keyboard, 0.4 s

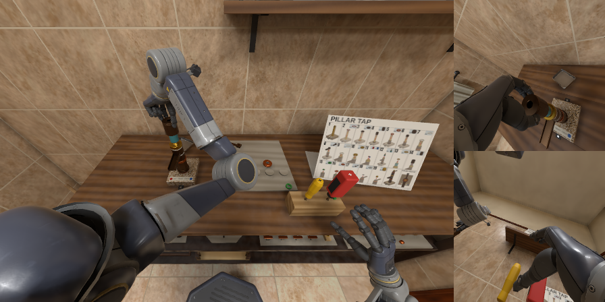R 332 438 172, -46 -7 89, -5 -99 -11, 96, tips 15 -12 123, 21 106 124, 4 106 125, -13 107 122, -28 104 102. L -212 306 472, 0 100 0, 74 0 -67, 41, tips 16 -18 124, 24 -74 126, 7 -74 125, -10 -43 56, -22 -42 51. Base. Head 18 44. Camera 612, 0 70 72, 100 0 0

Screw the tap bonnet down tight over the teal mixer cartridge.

L> a1 f27 x15
